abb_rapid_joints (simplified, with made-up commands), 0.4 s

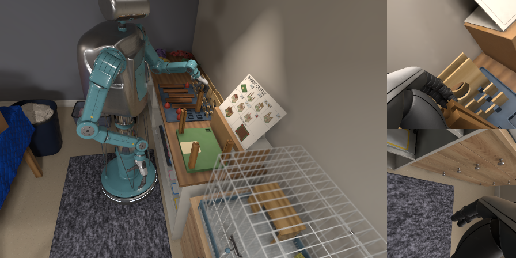R joints -22 22 -16 94 -15 -76 52, 156 -361 732, -53 -18 -83, 74 -57 -35, 96, tips 15 -12 123, 21 106 124, 4 106 125. L joints 22 27 -21 106 9 -85 40, 498 275 992, 0 0 -100, -96 -29 0, 45, tips 15 -17 124, 21 -77 126, 4 -77 126. Torso joints 449. Base. Camera 373 -1065 1774, 7 76 -65, 99 4 15
T_ROB_R: MoveAbsJ [-21.6,22.3,-16.3,94.0,-15.1,-75.5,52.5], v10, fine, tool0;
T_ROB_R: g_MoveTo 96.0;
T_ROB_R: Set_thumb [15.1,-12.0,123.1];
T_ROB_R: Set_index [21.2,105.6,124.3];
T_ROB_R: Set_middle [4.1,106.3,125.3];
T_ROB_L: MoveAbsJ [21.8,26.9,-20.6,106.3,8.9,-85.2,40.2], v10, fine, tool0;
T_ROB_L: g_MoveTo 45.0;
T_ROB_L: Set_thumb [15.1,-16.7,124.2];
T_ROB_L: Set_index [20.9,-76.5,125.8];
T_ROB_L: Set_middle [3.8,-76.8,125.6];
Set_torso [449.4];
Set_base [0.0,0.0,0.0];

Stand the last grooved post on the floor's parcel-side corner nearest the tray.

T_ROB_R: Set_thumb [15.0,-12.0,123.1];
T_ROB_R: Set_middle [4.0,106.3,125.3];
T_ROB_L: MoveAbsJ [21.6,26.9,-20.7,106.2,8.8,-84.9,40.2], v10, fine, tool0;
T_ROB_L: g_MoveTo 44.0;
T_ROB_L: Set_thumb [15.1,-18.2,124.3];
T_ROB_L: Set_index [20.9,-74.5,125.9];
T_ROB_L: Set_middle [3.8,-75.2,125.6];
Set_base [0.1,-0.1,0.0];
